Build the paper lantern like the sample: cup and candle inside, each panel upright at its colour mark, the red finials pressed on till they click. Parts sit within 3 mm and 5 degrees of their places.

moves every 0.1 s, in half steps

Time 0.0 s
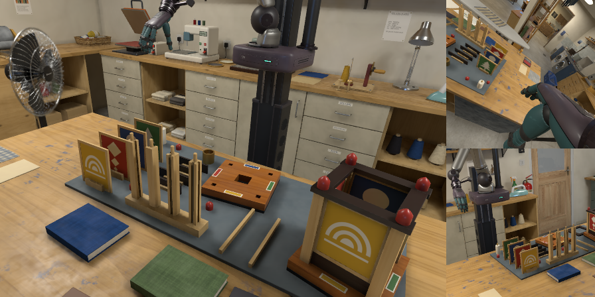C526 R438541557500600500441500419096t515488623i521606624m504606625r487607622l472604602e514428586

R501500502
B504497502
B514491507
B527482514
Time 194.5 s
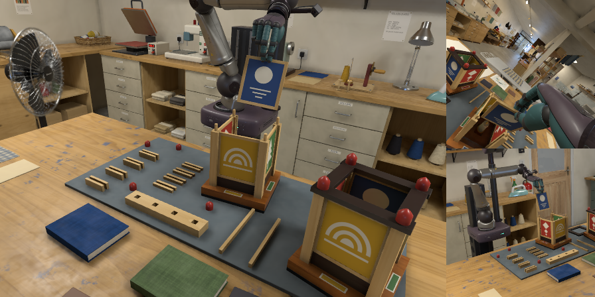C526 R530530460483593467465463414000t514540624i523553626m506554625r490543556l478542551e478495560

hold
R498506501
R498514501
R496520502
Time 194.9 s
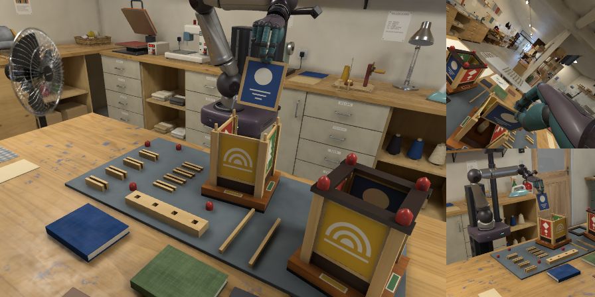C526 R529532460482593467465462414000t514540624i523553626m506554625r490543556l478542551e478495560

R497520503500498500500
hold
hold
hold
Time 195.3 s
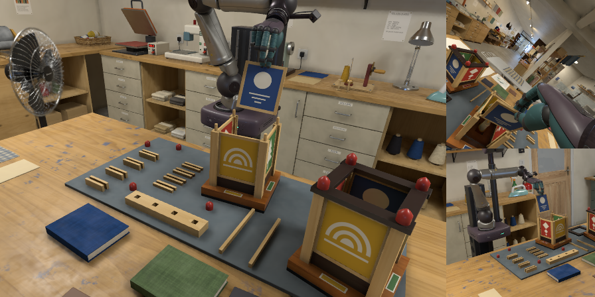C526 R529534460483593467466463414000t514540624i523553626m506554625r490543556l478542551e477496560

hold
Rt508546468i493472483m498475483
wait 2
R500500504489506500500
R500500504481510501500
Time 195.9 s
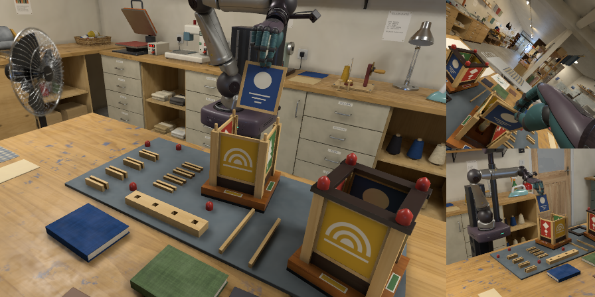C526 R529534460483592466466462414000t514540624i523552625m506554625r490543556l478542551e478495561

R502500504481510501500
R502502504
R499510503
R497522503
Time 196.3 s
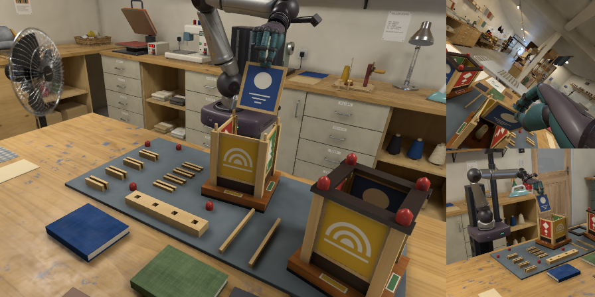C526 R529534460480589459462455419000t514540624i523552625m506554625r490543556l478542551e480494562

R495528504
R497526503
R498520505501498502500
R500512504502496504500
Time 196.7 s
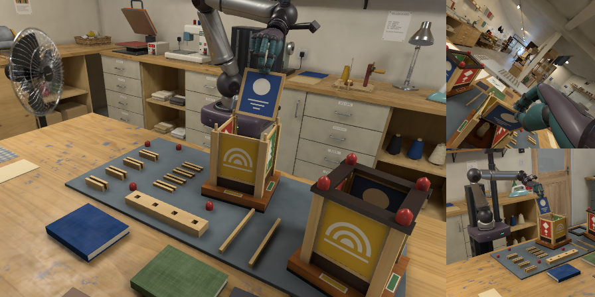C526 R529539460480589459463455419000t514540624i523552625m506554625r490543556l478542551e480494562

R502508506502492504500
R503506507502490504500
R502504506501492502500
R503502503499496498500
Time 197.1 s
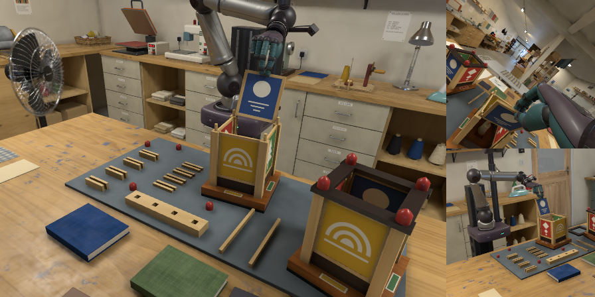C526 R530540461480589459467455417000t514540624i523552625m506554625r490543556l478542551e478495562

R501502502498502496500
R500502504497506493500
R497502508497510493500
R494502507499510492500
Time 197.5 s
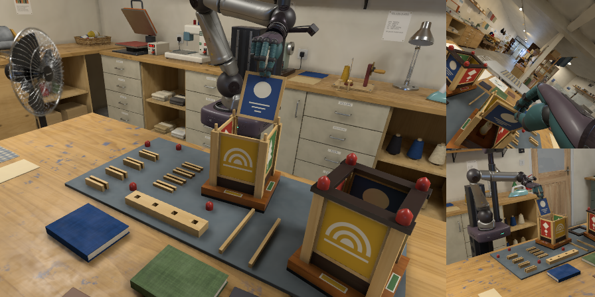C526 R530541461482589458464455418000t514540624i523552625m506554625r490543556l478542551e478495562

R488496492511508489500
R480490473524504486500
R476488458534500484500
R474488452540498481500
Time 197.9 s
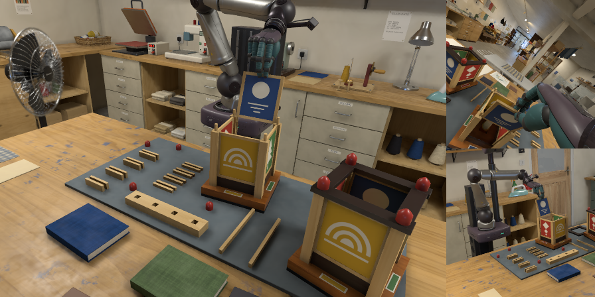C526 R528540458487594469458466416000t514540624i523552625m506554625r490543556l478542551e479495560

R475494450540498481500
R478498451539500484500
R484502466528500489500
hold
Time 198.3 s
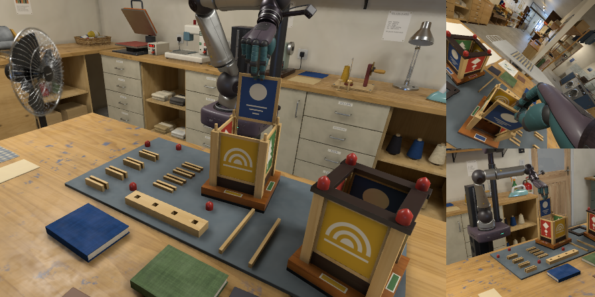C526 R524540451496599490457489411000t514540624i523552625m506554625r490543556l478542551e479497550

hold
hold
R499498503
hold
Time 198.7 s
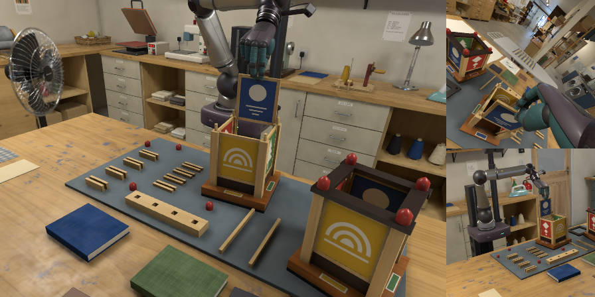C526 R524540450497600492457492410000t514540624i523552625m506554625r490543556l478542551e479497549

hold
hold
R500514504
R500534504e492506497
R500564504e489508494
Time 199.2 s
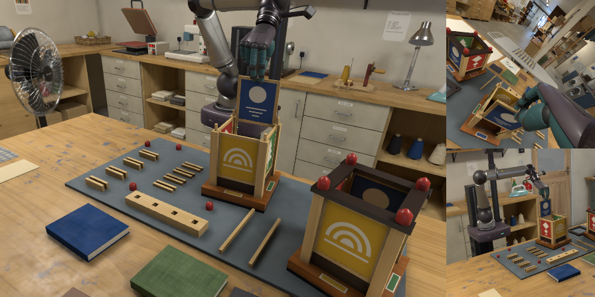C526 R524542450497600492457492410000t514540624i523552625m506554625r490543556l478542551e478498549

R500586504e489508489
R500602504t508546469i493471482e490508487
R500606504e492508481
R500598504e494508481
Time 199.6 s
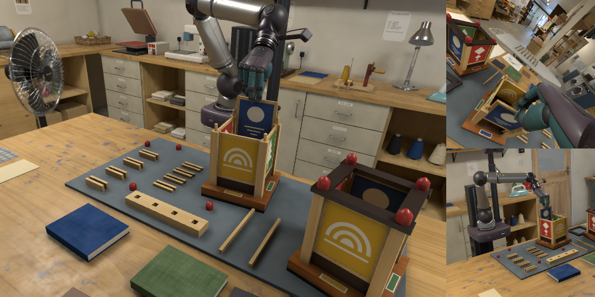C526 R524556450497600492456492410000t514540624i523552625m506554625r490543556l478542551e477499547

R500582504e496508480
R500560504
R500540504
R500522504
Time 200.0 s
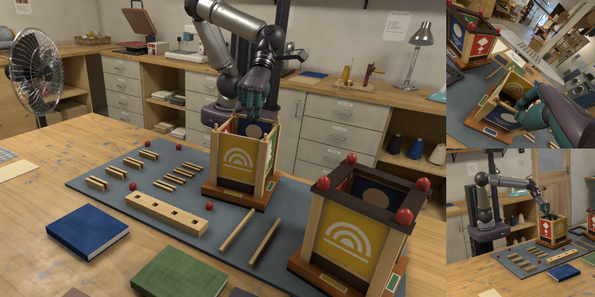C526 R524570450497600492456492410000t514540624i523552625m506554625r490543556l478542551e476500544

hold
R499502503
hold
hold
R499498503t504526488i497485492m499486492
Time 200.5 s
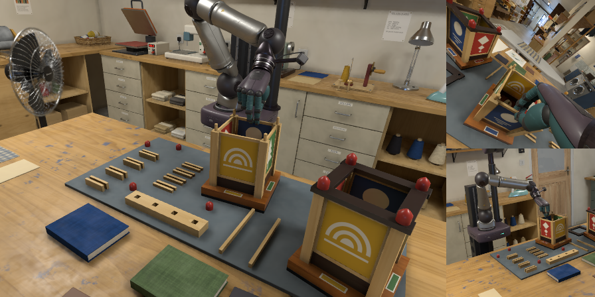C526 R524571450497600492457492410000t514540624i523552625m506554625r490543556l478542551e476500544

R499496503t499500500i500499500m500499500
Rt500498500i499502500m500502500
R499496503t500497500i497505500m500504500
R499496503t501492500i499511500m500511500r500499502l500499501
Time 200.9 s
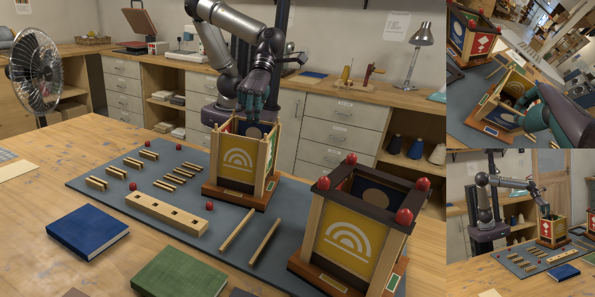C526 R524571450497600492456492410006t514535624i523556625m506557626r490543556l478542551e476500544

R501494502t501480499i499522499m500520499r500497503l501497503
R508488499t501485500i500517500m500515500r500499505l501498505
R520480496t500492500i500509500r500499503
R540464488502502499500r500500502l500500502
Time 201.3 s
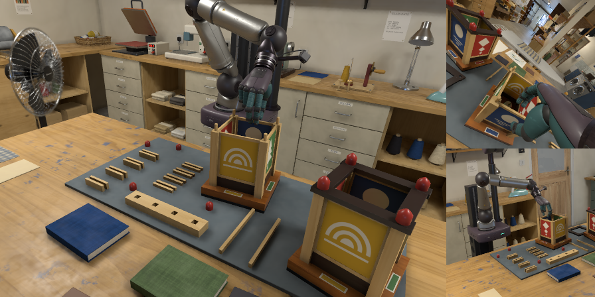C526 R526569449497600492456492410040t515520624i523574625m506574625r490541561l479539555e477500543

R563450479r500500503l500500503e530508453
R583446470502502499500r500500504e542514433
R596458465502502499500l500500503e552522420
R603494462504504498500r500500502e560530408
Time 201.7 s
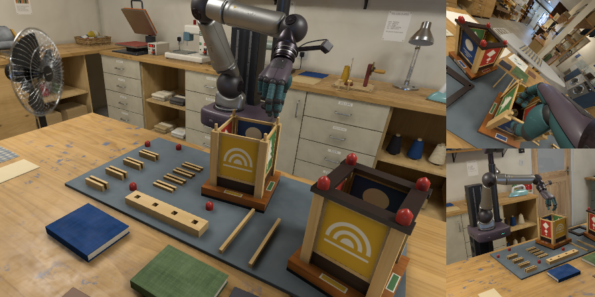C526 R537562445498600493455493411039t515520624i523574625m506574626r490541564l478539558e483502534

R606534463e566540402
R607572460504504498500r500499501e570552396
R610594462e577562397
R609606460502502499500e583570401
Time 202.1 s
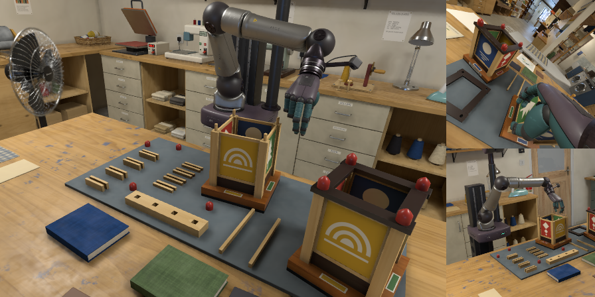C526 R557573437498600496453496412039t515520624i523574625m506574626r490540566l478539559e494510517

R611610461502502499500e589576407
R610612462502502499500e595582416
R610612462503504497500e601588424
R610614462e605594435
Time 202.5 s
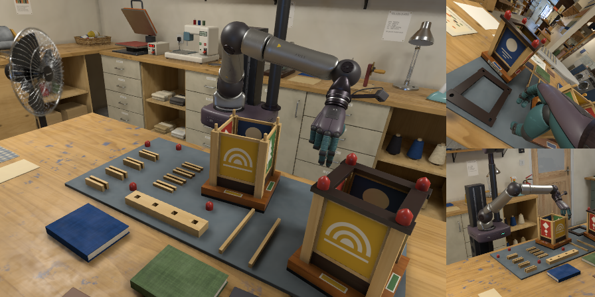C526 R573589431499600498452498412039t515520624i523574625m506574626r490540566l478539559e509523502

R605610461501504497500e608598447
R596600465502502499500e603594460
R583586470e591584474
R561562479e569566483
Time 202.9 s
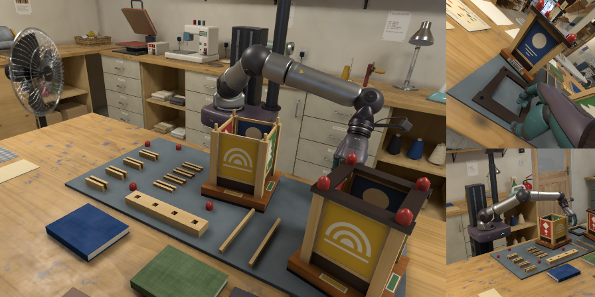C526 R591608424499600500451500413039t515520624i523574625m506574626r490540566l478539559e526538495

R540542488499500498500e548544491
R521522494e526526496
hold
hold
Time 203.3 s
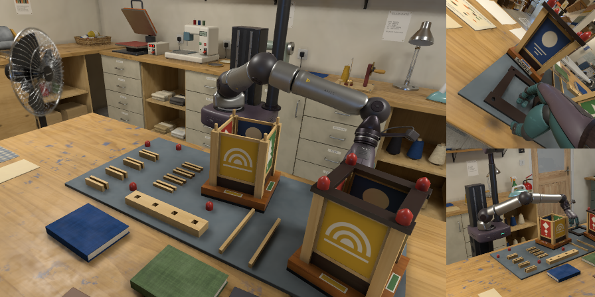C526 R595612422500600500451500413039t515520624i523574625m506574626r490540566l478539559e532544494

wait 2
R499504503500502500500
R501510502
R501516502
R501516502
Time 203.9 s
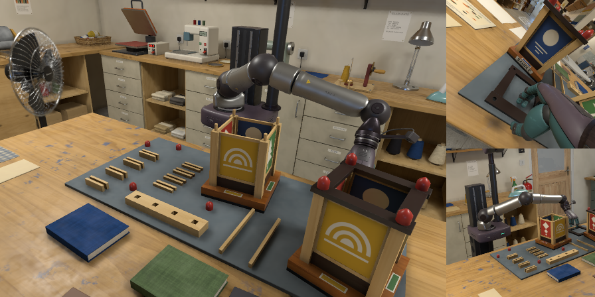C526 R596614422500600500450500413039t515520624i523574625m506574626r490540566l478539559e532545493

R499510503
hold
hold
R499500503
hold
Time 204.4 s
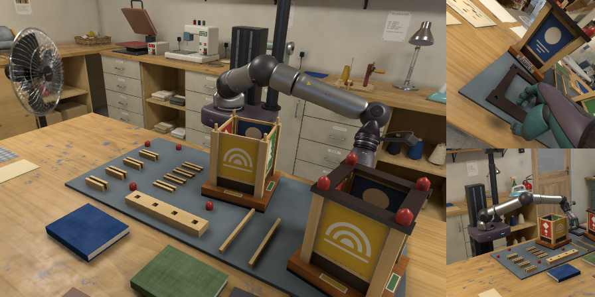C526 R595615422500600500450500414039t515520624i523574625m506574626r490540566l478539559e533545493

hold
R499498503
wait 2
Rt500505500i500495500m500495500
hold
Rt500505500i500495500m500494500
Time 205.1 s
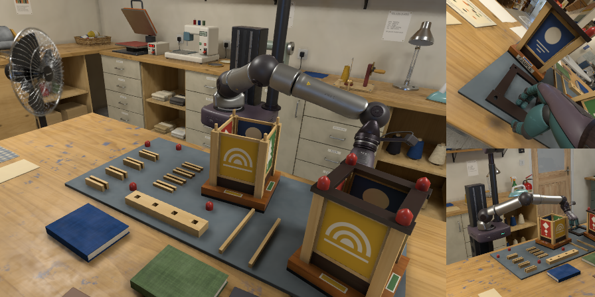C526 R595615422500600500450500414031t515524624i523570625m506570626r490540566l478539559e533545493

Rt500504500i500495500m500494500
Rt500504500i500495500m500494500
Rt500504500i500495500m500494500
Rt500500499i500499500m500498499
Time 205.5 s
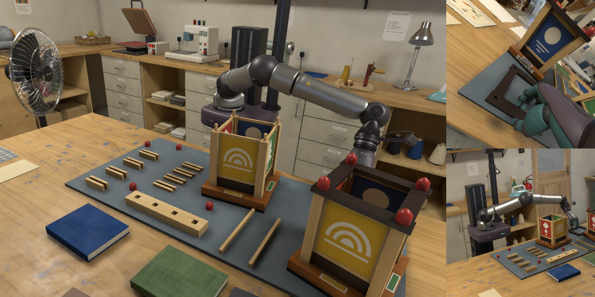C526 R595615422500600500450500414024t515527625i523565626m506565626r490540566l478539559e533545493

Rt501510497i500495498m500494497r500500499l501500499
Rt502521493i499491496m500490495r500500497l501500497
Rt503529490i498487495m499487494
Rr500500497l501500497
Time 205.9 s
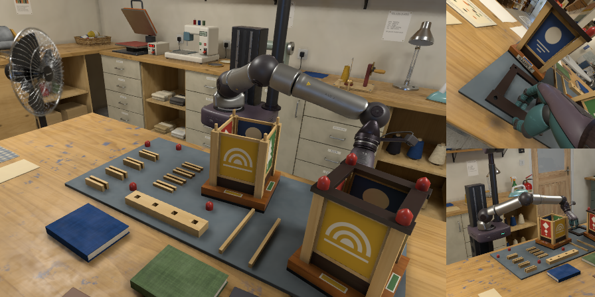C526 R596615422500600500450500413021t515529624i523564625m506564625r490540563l479539556e533545493

Rt503526491r500500497
Rr500500497l500500498
Rr500500497l500500498
hold
Rr500501497l500501498
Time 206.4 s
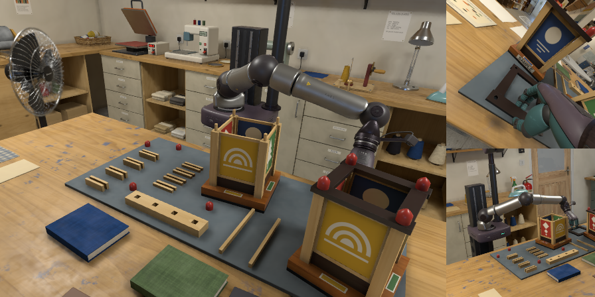C526 R595615422500600500450500414021t515529624i523564625m506564625r491540559l479539554e532545493

Rl501499501
hold
hold
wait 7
R497486503
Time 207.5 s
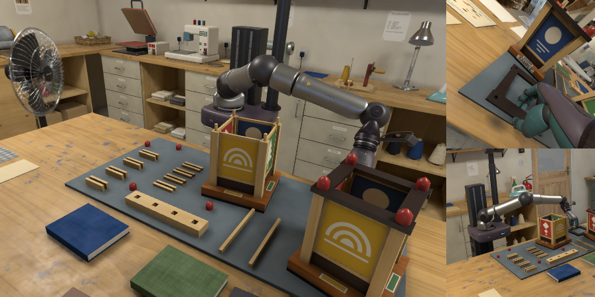C526 R595615422500600500450500414020t515529624i523564625m506564625r491541557l479538554e532545493

R495470504
R488442507
R479414511e477460512
R464386517500498500500e459442517
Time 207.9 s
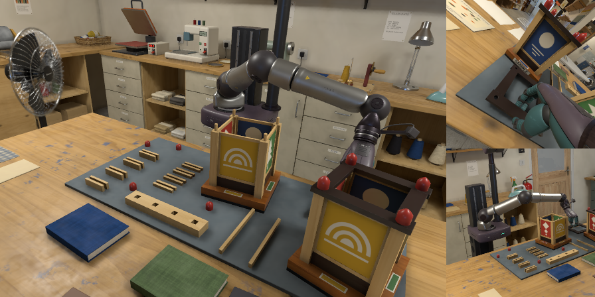C526 R594608423500600500450500414020t515529624i523564625m506564625r491541557l479538554e531541494

R451366522e447430524
R441356524500496500500e442422532
R437350526e442422539
R436350528500496500500e446426542
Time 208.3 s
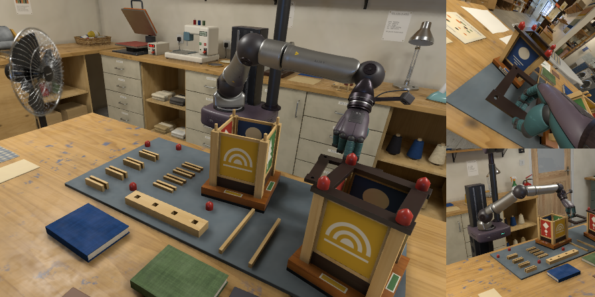C526 R585586426500600500451500413020t515529624i523564625m506564625r491541557l479538554e521529499

R436352528e449432545
R432364530500496500500e449438545
R427384532500496500500e444444547
R409420537500494500500e422446553
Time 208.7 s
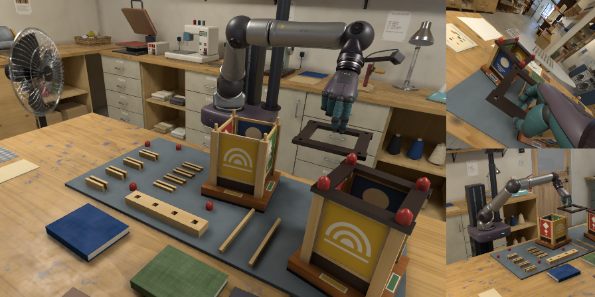C526 R575563430501600500453500412020t515529624i523564625m506564625r491541557l479538554e511517507

R389452546500494500500e402446562
R369480554501492502500e385446577
R356496559501492502500e380448592
R350504561500492500500e385452605
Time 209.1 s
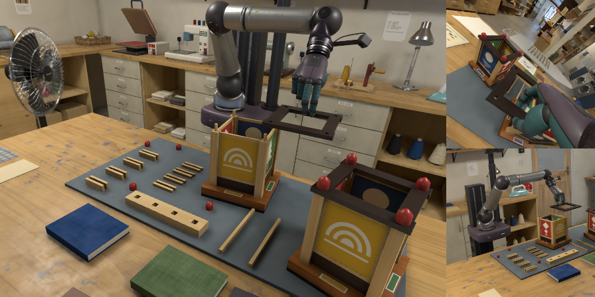C526 R555558438501600500457500410020t515529624i523564625m506564625r491541557l479538554e494508519

R352508561500492500500e395460612
R366510557500494500500e412470607
R384510550501494502500e430480593
R414508538
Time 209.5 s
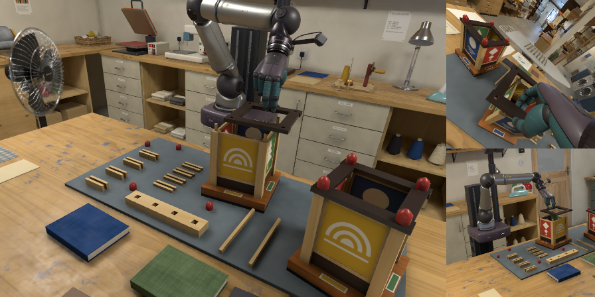C526 R532560447501600500461500408020t515529624i523564625m506564625r491541557l479538554e478502537

R441504524
R467500516
hold
R493498505500500500500
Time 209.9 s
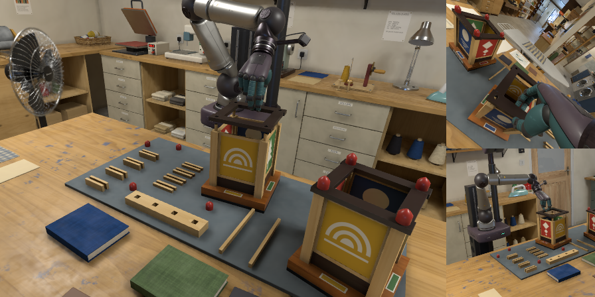C526 R525560450500600500462500408020t515529624i523564625m506564625r491541557l479538554e474502543

hold
hold
hold
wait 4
R499504503498498501500
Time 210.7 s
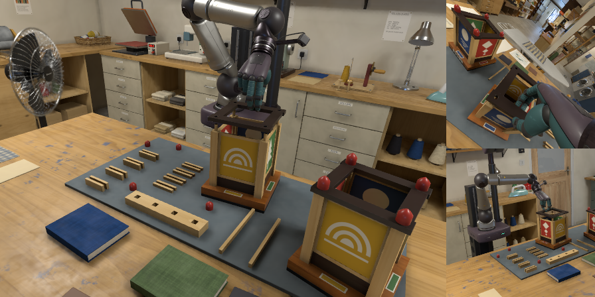C526 R524560450500600500462501408020t515529624i523564625m506564625r491541557l479538554e474502543

R500512504496496502500
R500516504
R500514504
R499512503497498499500
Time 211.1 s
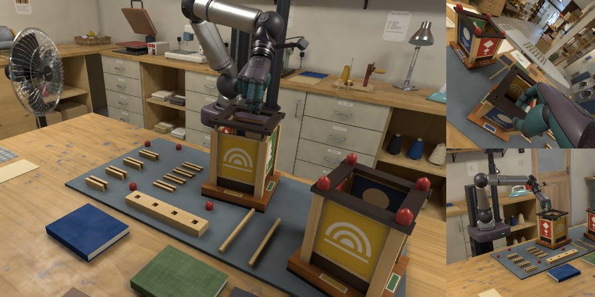C526 R524563450500600499463499407020t515529624i523564625m506564625r491541557l479538554e473502544

R499510503
hold
hold
hold
R499498503
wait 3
R499504503
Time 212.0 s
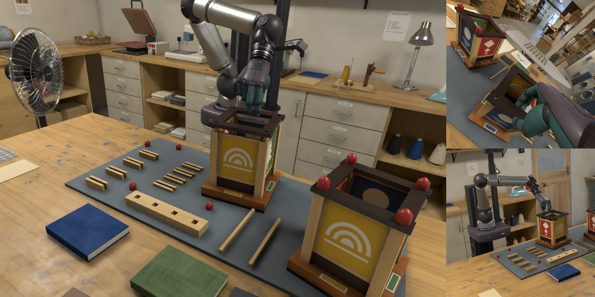C526 R524564450500600499464499407020t515529624i523564625m506564625r491541557l479538554e473502544

R499512503
R499516503
R500516504
R500510504
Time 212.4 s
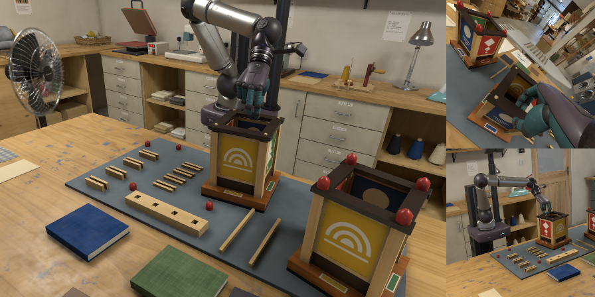C526 R524567450500600499464499407020t515529624i523564625m506564625r491541557l479538554e473502543

Re495504493
hold
hold
hold
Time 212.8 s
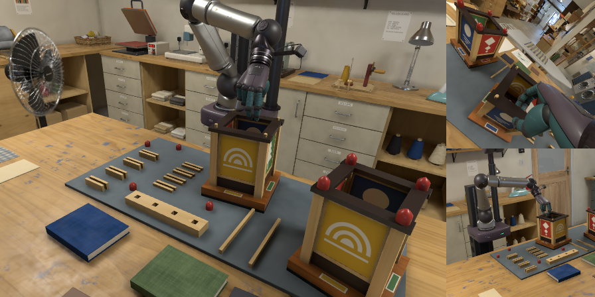C526 R524568450500600499464499407020t515529624i523564625m506564625r491541557l479538554e472502543

hold
Rt501513496i499494498m500494497
R499496503t501500500i500499500m500499500
Rt500498500i500502500m500502500
